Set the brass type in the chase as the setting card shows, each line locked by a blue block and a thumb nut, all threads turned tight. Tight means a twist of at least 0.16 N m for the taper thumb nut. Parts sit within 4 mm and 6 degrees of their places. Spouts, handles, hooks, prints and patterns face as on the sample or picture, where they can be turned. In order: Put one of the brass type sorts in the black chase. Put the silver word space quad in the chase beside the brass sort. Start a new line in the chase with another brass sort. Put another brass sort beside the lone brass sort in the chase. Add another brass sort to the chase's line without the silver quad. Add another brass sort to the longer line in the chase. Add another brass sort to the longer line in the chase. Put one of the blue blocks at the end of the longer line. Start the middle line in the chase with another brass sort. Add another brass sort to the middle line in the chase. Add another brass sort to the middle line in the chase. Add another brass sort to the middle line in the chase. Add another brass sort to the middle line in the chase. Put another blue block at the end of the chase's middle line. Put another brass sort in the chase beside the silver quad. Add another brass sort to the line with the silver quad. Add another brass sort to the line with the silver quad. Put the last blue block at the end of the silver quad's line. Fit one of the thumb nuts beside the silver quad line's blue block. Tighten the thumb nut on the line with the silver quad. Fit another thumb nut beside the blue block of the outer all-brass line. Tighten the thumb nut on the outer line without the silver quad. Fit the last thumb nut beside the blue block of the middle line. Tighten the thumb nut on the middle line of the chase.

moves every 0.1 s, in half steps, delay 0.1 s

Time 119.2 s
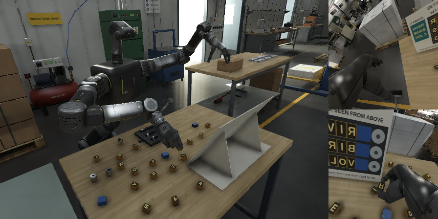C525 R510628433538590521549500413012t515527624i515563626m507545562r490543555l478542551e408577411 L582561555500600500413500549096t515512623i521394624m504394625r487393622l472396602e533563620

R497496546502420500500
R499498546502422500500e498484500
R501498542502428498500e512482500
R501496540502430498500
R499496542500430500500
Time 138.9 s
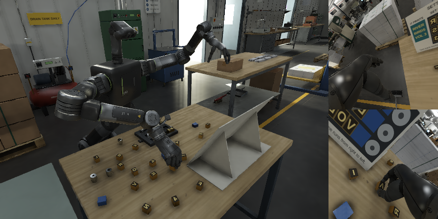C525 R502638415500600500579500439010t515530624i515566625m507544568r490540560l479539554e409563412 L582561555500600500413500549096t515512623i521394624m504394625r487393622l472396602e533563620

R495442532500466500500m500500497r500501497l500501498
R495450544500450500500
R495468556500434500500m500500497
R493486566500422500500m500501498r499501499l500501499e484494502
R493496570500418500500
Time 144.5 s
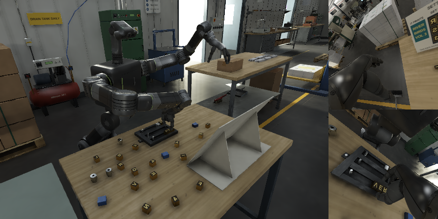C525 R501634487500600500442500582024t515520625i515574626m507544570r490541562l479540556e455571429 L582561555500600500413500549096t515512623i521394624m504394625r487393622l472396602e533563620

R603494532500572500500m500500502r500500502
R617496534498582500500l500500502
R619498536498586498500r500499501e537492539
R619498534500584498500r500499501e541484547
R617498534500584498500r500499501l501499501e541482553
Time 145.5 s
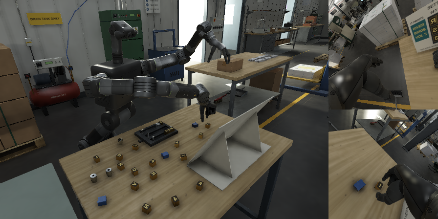C525 R557633504499600500566501575024t515520625i515574626m506543574r490540566l479539560e475565453 L582561555500600500413500549096t515512623i521394624m504394625r487393622l472396602e533563620

R510516502
R500506500500502498500
hold
hold
R496512500t500504500i500496500
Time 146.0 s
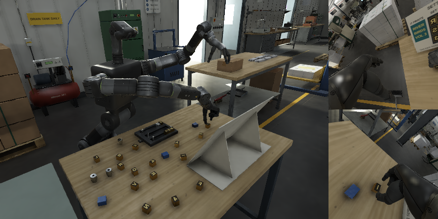C525 R561637505500600500573501568024t515520625i515574626m506543574r490540566l479539560e477566456 L582561555500600500413500549096t515512623i521394624m504394625r487393622l472396602e533563620

R496526498500498500500t500506500i500494500
R496530498t500506500i500494500
R498522498t500505500i500493500
R496512500t500505500i500493500
Rt500505500i500493500
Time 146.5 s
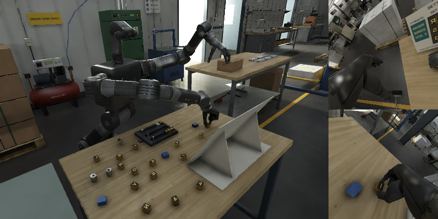C525 R561643504500600500572501569013t515527625i515567626m506543574r490540566l479539560e477570456 L582561555500600500413500549096t515512623i521394624m504394625r487393622l472396602e533563620

Rt500502499i500497499
Rt501507498i501492498m500500499r500500499l500500499
Rt501513496i502487496m500500497r500500497l500500497
Rt502516495i503485495l501500497
Rm500500497r500500497
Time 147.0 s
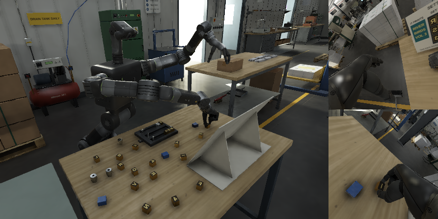C525 R560644504500600499572501569011t515528624i515564626m506544572r490540564l479539558e477570456 L582561555500600500413500549096t515512623i521394624m504394625r487393622l472396602e533563620

R498496500t501516496i502485495m500500497r500500497l501501497
R498494500t501515496m500500497
R498484500m500500497r500500497l500500498
R496470500500498498500m500500497r500500497l500500498
R486454496500492498500e492472490
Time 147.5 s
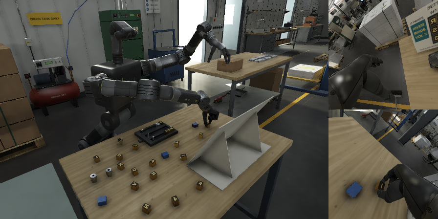C525 R561642505500600499572501569010t515528624i515564625m506544568r490540560l479539554e477570456 L582561555500600500413500549096t515512623i521394624m504394625r487393622l472396602e533563620

R474444490500486500500m500500497r500501498l500501498
R450446485502472500500
R428456479502458500500
R409474470500444502500m500501498r499501499l500501499
R393488464500432502500e455516439
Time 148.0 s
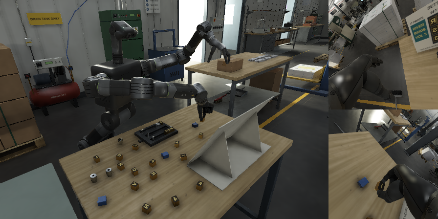C525 R549630501501600500553500585010t515528624i515564625m506544564r491541557l479540552e471564447 L582561555500600500413500549096t515512623i521394624m504394625r487393622l472396602e533563620

R385498464502428502500e457518445
R383498464502426502500r500501499e457518451
R383498464500426502500e461516459
R381498462500426502500e461510463
R385500464502428502500e463506467
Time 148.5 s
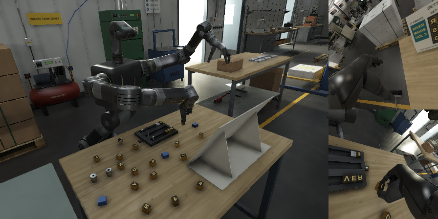C525 R519629491501600500489500599011t515528624i515564625m506545563r490542556l478541551e459568432 L582561555500600500413500549096t515512623i521394624m504394625r487393622l472396602e533563620

R391500466502432502500e465504471
R407506470500442502500e474508480
R428512477500454502500e480506486
R452520485500470502500
R474520492500484502500
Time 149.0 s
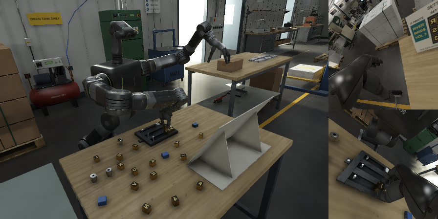C525 R495631484500600501441500581011t515528624i515564625m506545563r490542556l478541551e450569425 L582561555500600500413500549096t515512623i521394624m504394625r487393622l472396602e533563620

R488514498
R494504500
hold
hold
R496502500500498500500
R496508500
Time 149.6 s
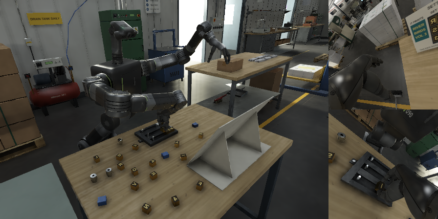C525 R493634483499600501437499578011t515528624i515564625m506545563r490542556l478541551e449571425 L582561555500600500413500549096t515512623i521394624m504394625r487393622l472396602e533563620

R498518500500498500500
R500522500
R500522500
R500518500
R498512502
